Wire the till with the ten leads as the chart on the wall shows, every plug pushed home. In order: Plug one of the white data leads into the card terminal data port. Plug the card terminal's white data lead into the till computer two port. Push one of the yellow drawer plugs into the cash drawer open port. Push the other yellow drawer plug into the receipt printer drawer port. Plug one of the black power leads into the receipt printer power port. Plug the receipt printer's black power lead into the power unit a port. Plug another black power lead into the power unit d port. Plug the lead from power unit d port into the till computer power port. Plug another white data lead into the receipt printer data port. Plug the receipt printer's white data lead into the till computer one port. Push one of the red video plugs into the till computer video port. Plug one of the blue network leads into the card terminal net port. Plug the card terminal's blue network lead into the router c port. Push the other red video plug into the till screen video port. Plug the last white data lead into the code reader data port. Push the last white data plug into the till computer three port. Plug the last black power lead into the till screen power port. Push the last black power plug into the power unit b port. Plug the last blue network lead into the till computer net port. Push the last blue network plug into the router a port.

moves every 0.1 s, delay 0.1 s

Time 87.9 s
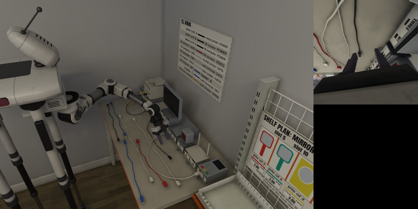C534 R518746506530591470571500571052e425675573

R510508469500513500500
R508509475500511500500
R505509482500508500500
R504507488500505500500
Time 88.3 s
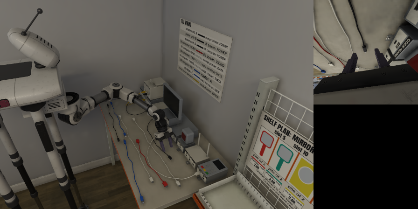C534 R522749495524591466581500558052e434679567

hold
hold
R500500500
hold
hold
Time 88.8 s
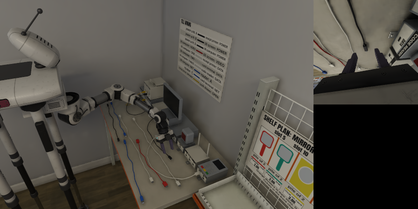C534 R522750494524591465582500557052e435680567

hold
R501507497500500500470
R503514494e505503496
R504518492
R504517493500499500500
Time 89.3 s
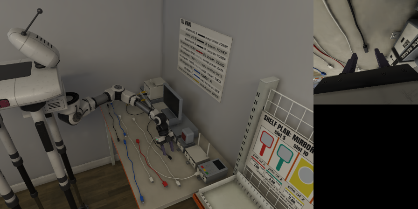C534 R523754492524591465582500557041e437681565

R503514495
R503512496
R502508497
R502505498
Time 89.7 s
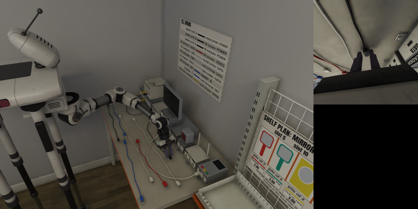C534 R524759490524591465582500557022e439684563

R501502499
hold
hold
R500500500500500500478
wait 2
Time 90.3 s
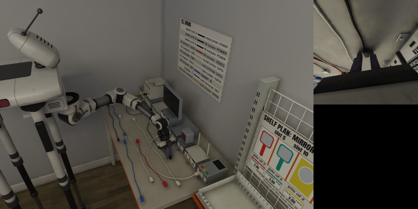C534 R524760490524591465582500557022e439685563

hold
hold
hold
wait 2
R499488505500498500500
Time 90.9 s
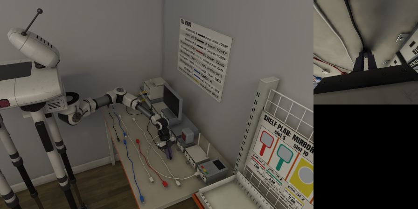C534 R524760490524591465582500557012e439685563

R497477512500494500500
R494470524500488500500e483477515
R490473532500483500500e477475518
R487481540500481500500e471480520
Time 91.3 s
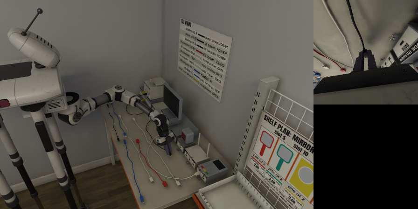C534 R523751496528591468575500566012e433677568

R484491543500480500500e467489521
R483498545500480500500e467491518
R482501546500480500500e467491516
R482502546500480500500e466493515
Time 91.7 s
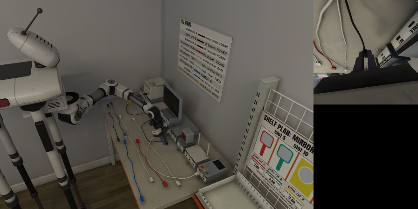C534 R517748513536590477553500585012e419673576

R481501546500480500500e467494513
R481501546500480500500e468495511
R481502546500481501500e470496509
R481502546500481501500e469496508
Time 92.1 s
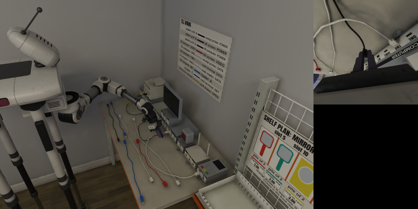C534 R509748532541590488528500596012e406671581

R481501546500480500500e472496506
R481501546501480500500e470497506
R481500546501480500500e474497504
R481502545500480500500e475499503
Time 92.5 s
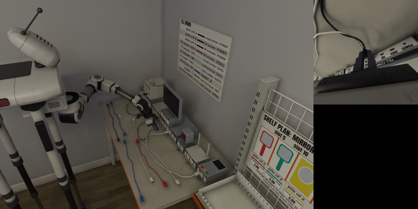C534 R502749551542591500501500600012e394670583

R483502544500481500500e478498502
R487505541500483500500e485500501
R494507537500484500500e492505501
R505511528500486500500e506508500
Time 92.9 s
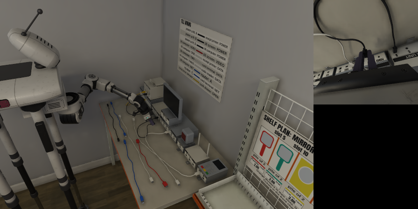C534 R496750568541590510475500597012e387670584

R512513518500488500500e516510499
R516512510501492501500e519510500
R515507507501496500500e514508500
R511504505e509505499
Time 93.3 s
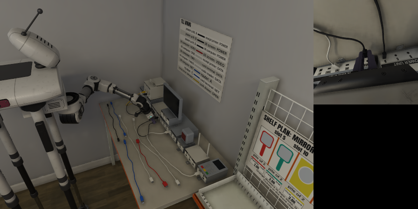C534 R501755575539591516461500592012e393674583

R507502504e507502499
R504501501
hold
R500500500
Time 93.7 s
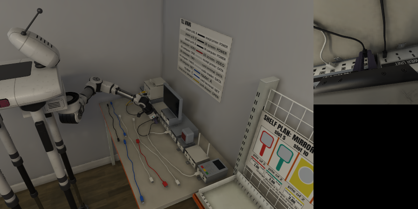C534 R504756576539590517461500592012e395674583

hold
hold
R504500498499500501500
R508500496498499502500
R510500498
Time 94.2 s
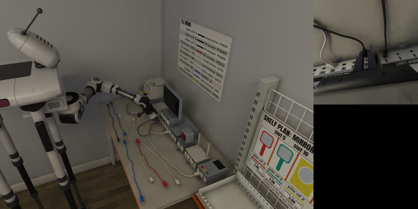C534 R505755575538591516461500592012e397675583

R509500501
R507500503
R506500503
R506500502
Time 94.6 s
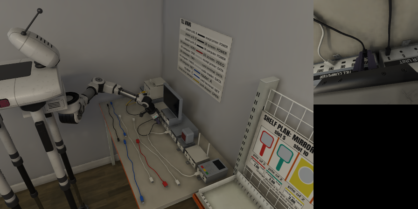C534 R508755576537591516460501592012e400675582

R506500502
R507500503
R509500504501500498500
R510500504
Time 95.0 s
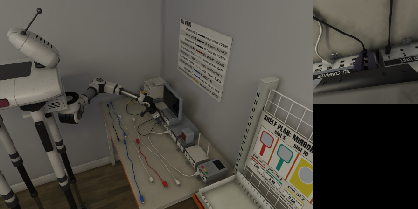C534 R510755577537592516460500592012e401676582

R510500504501501497500
R509500504
hold
hold
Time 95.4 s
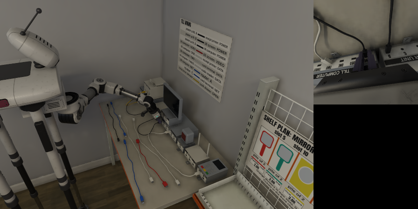C534 R510755577537591516460501592012e402676582

R505500502
R501500500501500498510e497496502
R500500500
hold
hold
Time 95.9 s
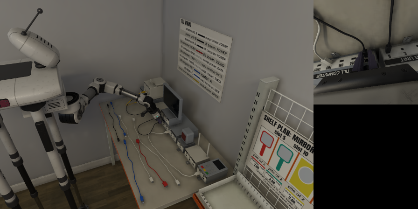C534 R510756577538591516460500592022e401675582

hold
hold
R494489498
R487479497500498500500
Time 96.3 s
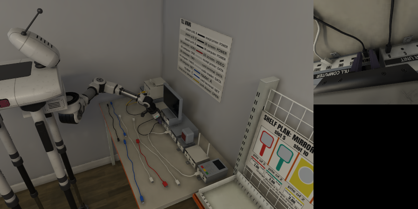C534 R510755577539591516460500592022e400675582

R481476498500491500500
R478482500500484500500
R477487502500480500500e489487501
R475489503500480500500e488489501
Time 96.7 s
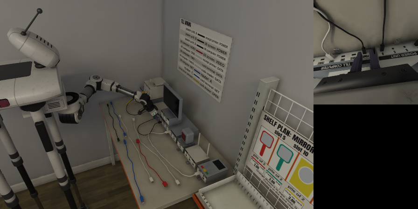C534 R502747576536591522447501585022e394669583

R474491505500480500500e487491501
R473495506500480500530e487495501
R474497507500480500500e490495500
R474499507500480501500e489496501
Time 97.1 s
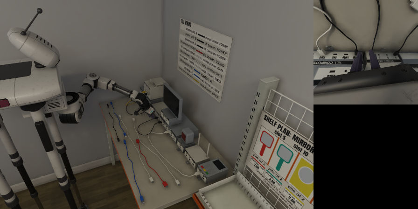C534 R492744578529590531426501567022e389666583

R473500507500480501500e489499501
R473501507500480500500e491499500
R472503507500480500500e490499500
R473502508500479500500
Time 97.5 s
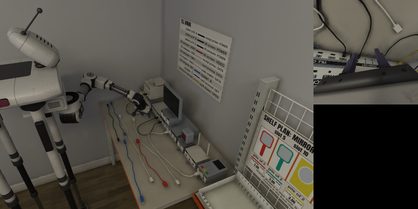C534 R481744582519590538410501544052e385666583

R473503508499480500500
R473505508499480500500
R473506507500480501500
R474507506500480501500e494503500
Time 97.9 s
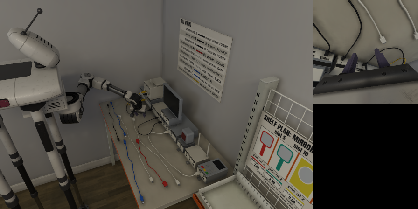C534 R470745585508591541401501516052e380668584

R475509506500481501500e494503500
R477510505500482500500e493505500
R483509504500485500500e496505500
R488506503500490500500e497505500
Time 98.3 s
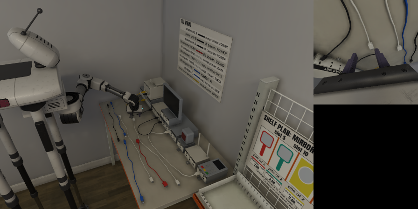C534 R460749587496591542400501490052e377669584

R494503502500495500500
hold
hold
hold
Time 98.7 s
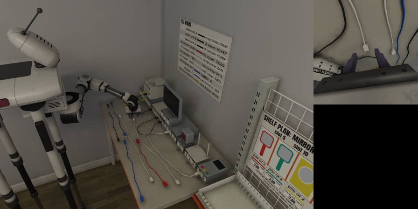C534 R458750588494591542401501484052e377670584

hold
hold
hold
R501500500
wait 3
R499507504500499500474
R499514507
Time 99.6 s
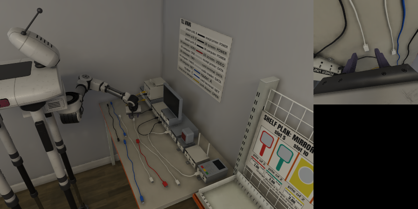C534 R459750588494591542401501484052e377671584

R499518509
R499517509
R499514508500500500500
R498512506
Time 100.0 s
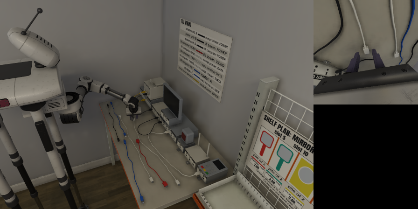C534 R458757591493591541401500483026e377675584

R499508503e502501500
R500505502
R500502501
hold
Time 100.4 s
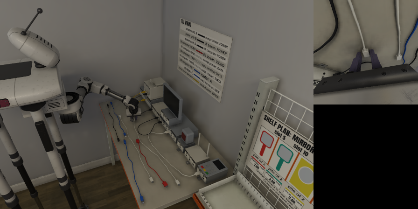C534 R458760593493591541401500483026e377675584

hold
R500500500500500500474
hold
hold
hold
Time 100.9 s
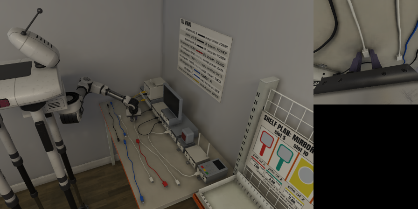C534 R458760593493591541401500483017e377675584

hold
hold
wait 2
R502488503500503500500
R503475507500507500500
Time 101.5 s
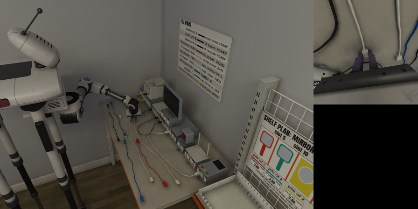C534 R458759593494591541401500484016e377675584

R505467511500513500500
R505466513500518500500e487474497
R505465513500520500500
R503465512500520500500
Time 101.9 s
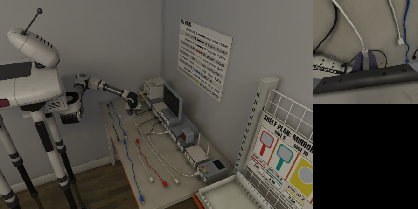C534 R460745598503591542400500506016e371665583

R502465512500520500500
R501466513500521500500e479479493
R501469517500521500500
R501474523500521500500
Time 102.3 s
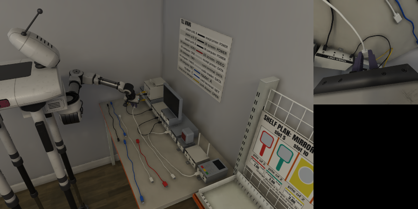C534 R461732603514591539406500534016e363657580

R500484529500520500500
R499494533500520500500
R499503535500521500500e488510499
R500507535501521499500e494514501
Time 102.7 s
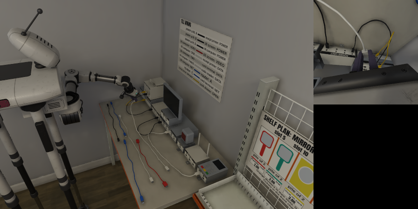C534 R461728616525591533420500559016e357659579

R503509534501521499500e498515502
R507509533500520500500
R515507529500520500500
R523506524501520500500
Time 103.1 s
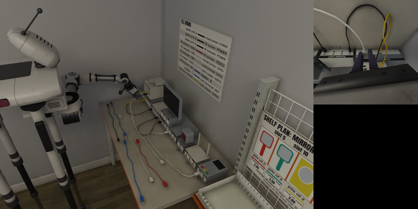C534 R464731629534591525439501580016e360666581

R526504518501519500500
R526502513501517500500
R522501509500511500500
R518501507500506500500e519503502
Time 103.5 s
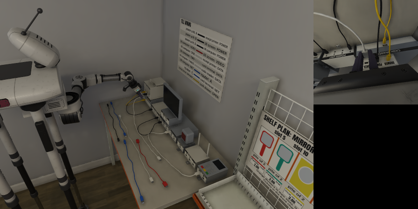C534 R474733635539591517459501591016e370672583

R513501505
R509501503
hold
R501500501
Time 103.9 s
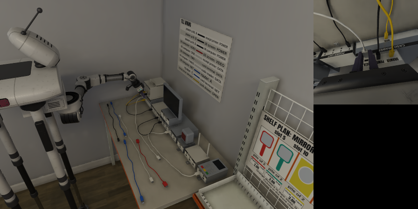C534 R478733636539591516461500592016e375673584

hold
hold
hold
R504500498
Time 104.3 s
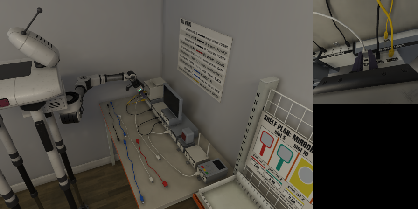C534 R478733637539591516461500592016e375673584

R508500497
R511500499500499500500
R509500502
R507500503
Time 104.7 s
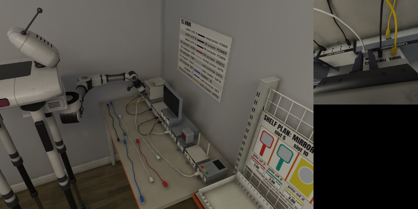C534 R481733636539591517460501592016e378673584

R506500503
R506500502
R506500502
R508500503501500499500
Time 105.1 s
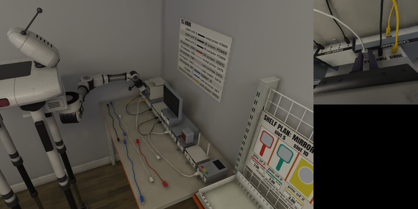C534 R483733637538591516460501591016e380673584

R510500504501500498500
R511500505502500497500
R512500506
R512500506
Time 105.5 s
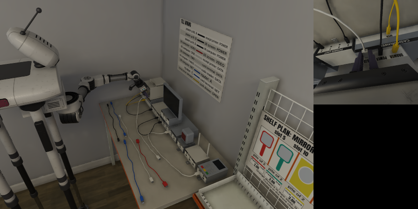C534 R484733637538591516460500592016e382674584

hold
hold
R505500502
R501500501502500497510
R501500500
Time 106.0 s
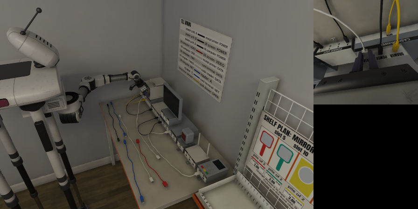C534 R485733638539591517460500592016e382674584

hold
R501499500
hold
hold
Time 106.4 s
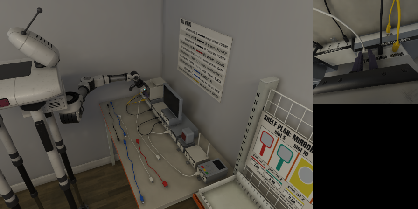C534 R485733638540590517460500592016e381674584

hold
hold
hold
hold
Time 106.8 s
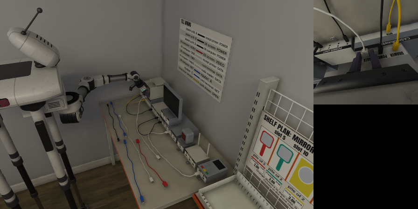C534 R485733638541590518460500592026e381674584

R493490495
R486480489500502500500
R478477475500507500500
R477483461499512500500
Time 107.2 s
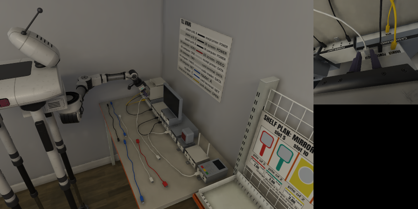C534 R480727633541590516464500593026e373671583

R487491449499516500500
R500496442500517500526e480496496
R510501439500517501500e492497498
R514504439499517501500
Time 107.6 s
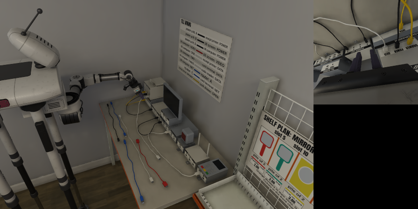C534 R478725611544590507485499599026e364670582

R516505440499517500500e504502501
R515510440499517500500e506502501
R514511441500517500500
R514512441500517501500
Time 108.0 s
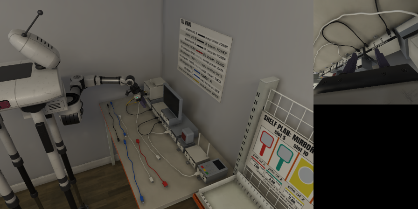C534 R483728587544590496508500600052e366672582

R515511442500516500500e516506503
R514512442499516500500e518506503
R514512442500517500500e522506503
R513513441500517501500e525506502
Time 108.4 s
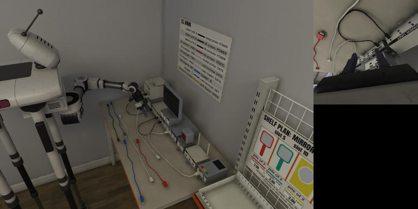C534 R489732563541590487531500595052e374674583

R514513442500516501500e528506502
R514511442500516500500e531506501
R513511442500517500500e534507499
R513512442500517500500
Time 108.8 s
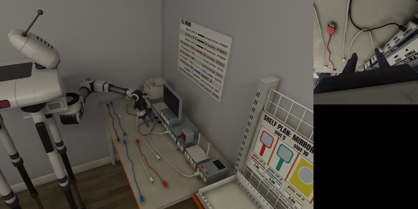C534 R494737540537590478552500586052e386677584

R513512442500516500500e538509496
R513512442500516500500e542509493
R512511444500516500500e542507491
R512512447500515500500e542507489
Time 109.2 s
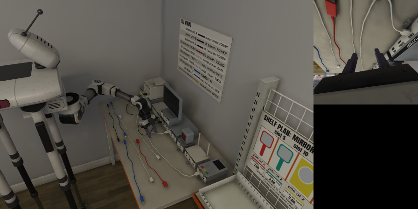C534 R498742516530591470570500571052e403680581

R511511454500513500500e535507490
R509512461500511500500e531509489
R507512469499509500500e526508489
R505512475500508500500
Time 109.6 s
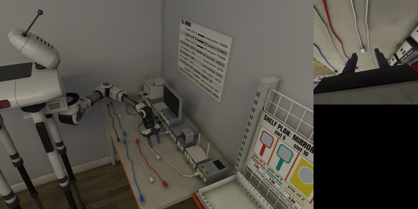C534 R502747500525591466581500559052e416683577

R503510483500506500500
R502507488500504500500
hold
hold
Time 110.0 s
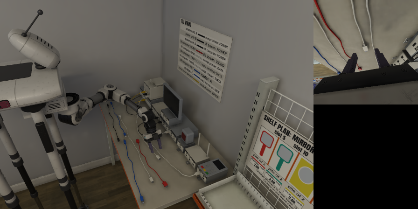C534 R503750494523591464584500554052e421685575

hold
R500500500
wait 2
R502509496500500500472
R504517492
R505521491
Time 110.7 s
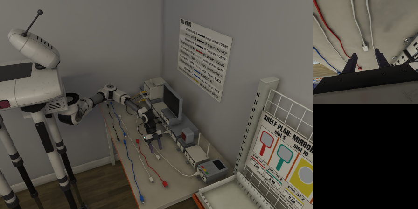C534 R503752494523591464584500554052e422687574

R505517493
R503513495
R502508496
R501504498
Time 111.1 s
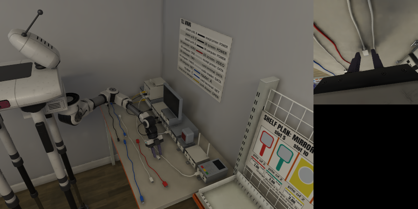C534 R505759491523591464584500554024e424691572

hold
hold
R500500500500500500476
hold
